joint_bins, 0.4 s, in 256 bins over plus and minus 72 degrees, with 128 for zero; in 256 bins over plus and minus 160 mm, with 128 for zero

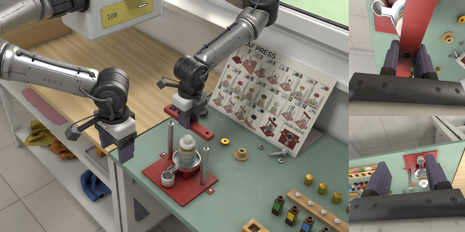R joints 111 61 -124 112 94 -72 -43, 471 -341 326, 0 0 -100, -100 0 0, 60. L joints 85 8 -107 99 82 -74 -87, 428 -51 229, 0 1 -100, 0 100 1, 28. Torso joints 453. Base. Camera 1067 -728 994, -56 54 -63, 68 73 2

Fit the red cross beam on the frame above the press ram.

128 128 128 128 128 128 128 164 127 128 128 127 127 128 128 4 128 128 128 128
